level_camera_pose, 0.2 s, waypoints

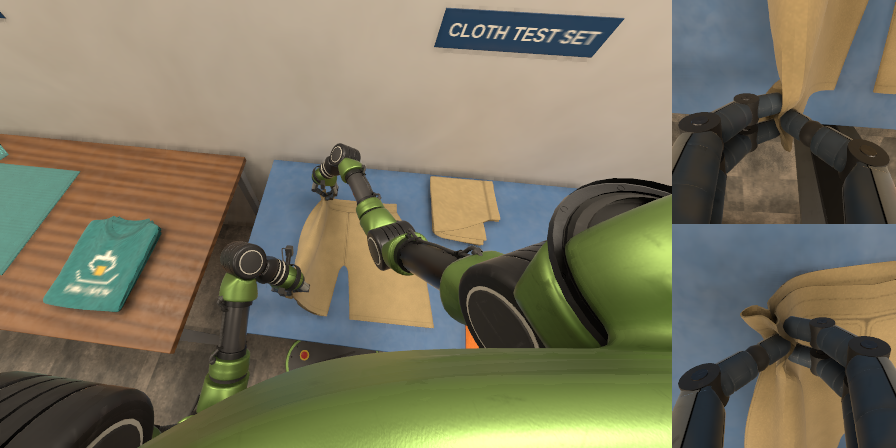R -41 834 570, 0 100 0, 99 0 -13, 0, tips 0 -4 140, 12 8 144, -12 8 144. L -123 727 174, 0 100 0, 99 0 -13, 0, tips 0 5 141, 12 -8 144, -12 -8 145. Base. Head -15 62. Camera 1714, 0 88 47, 100 0 0
R490708393500600500599500487000t500500500i500500500m500500500 L469682294500600500599500487000t500500500i500500500m500500500 B500500500 E500500

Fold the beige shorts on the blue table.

R491707393t500517491i500482491m500482491 L474678293501600500599499487000t500482489i500518491m500519491
